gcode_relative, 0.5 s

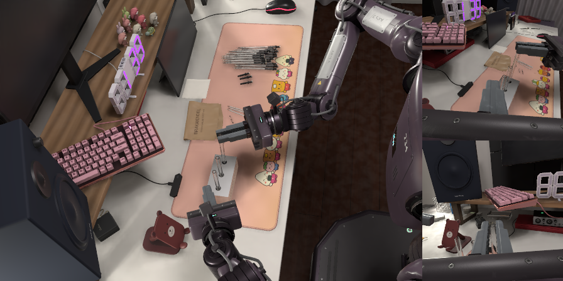R 536 -69 936, 90 43 0, 43 -90 0, 10. L 536 92 935, 41 -85 -34, -90 -43 0, 0. Base. Camera 309 517 1837, 23 -52 -82, -97 -22 -13

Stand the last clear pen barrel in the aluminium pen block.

T1 G91 G1 X0.2 Y0.5 Z-38.0 A0.0 B0.0 C0.0 S8.4
